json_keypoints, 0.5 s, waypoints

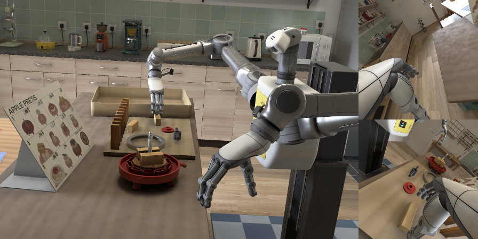R 497 -459 93, 0 0 -100, -9 100 0, 89, tips 10 -2 134, 25 104 136, 6 104 135, -11 104 131. L 343 575 212, 0 0 -100, -94 -34 0, 104, tips 9 10 133, 25 -112 135, 6 -113 135, -11 -113 131. Camera 507 1340 625, -6 -95 -31, -100 4 6
{"right": {"points": [497.0, -459.4, 212.9, 502.3, -513.6, 92.9, 492.5, -405.0, 93.0], "thumb": [10.0, -1.7, 133.8], "index": [25.0, 103.6, 135.5], "middle": [6.1, 103.7, 135.3], "ring": [-11.0, 104.5, 131.3]}, "left": {"points": [342.4, 574.6, 331.8, 284.3, 553.8, 211.7, 400.7, 595.7, 211.9], "thumb": [8.8, 10.0, 133.1], "index": [24.9, -112.4, 134.9], "middle": [6.5, -112.6, 135.3], "ring": [-11.3, -113.2, 131.3]}}

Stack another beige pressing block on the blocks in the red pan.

{"right": {"points": [497.3, -457.0, 172.7, 501.9, -512.7, 52.9, 491.8, -401.8, 52.6], "thumb": [10.0, -3.2, 133.8], "index": [25.0, 105.1, 135.5], "middle": [6.1, 105.2, 135.3], "ring": [-11.0, 106.0, 131.3]}, "left": {"points": [342.3, 574.5, 331.9, 284.3, 553.7, 211.8, 400.7, 595.6, 212.0]}}
